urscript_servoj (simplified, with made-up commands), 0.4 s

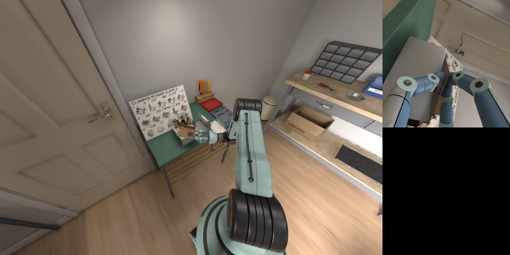R joints 47 72 91 -98 -94 21, 472 -168 92, 61 79 -2, 11 -7 99, 0, tips 0 -10 146, 5 1 145, -5 3 145. Torso joints 317. Base. Camera 34 165 769, 56 -39 -73, -57 -82 0
servoj([0.8134, 1.2638, 1.5833, -1.7141, -1.6465, 0.3626])
rq_move(255)
set_thumb([0.000, -0.010, 0.146])
set_index([0.005, 0.001, 0.145])
set_middle([-0.005, 0.003, 0.145])
set_torso([0.317])
set_base([0.000, 0.000, 0.0000])

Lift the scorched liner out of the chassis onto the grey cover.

servoj([0.8134, 1.2627, 1.5844, -1.7133, -1.6460, 0.3625])
rq_move(249)
set_thumb([0.000, -0.013, 0.146])
set_index([0.008, 0.003, 0.145])
set_middle([-0.008, 0.005, 0.146])
set_base([0.000, 0.000, -0.0004])
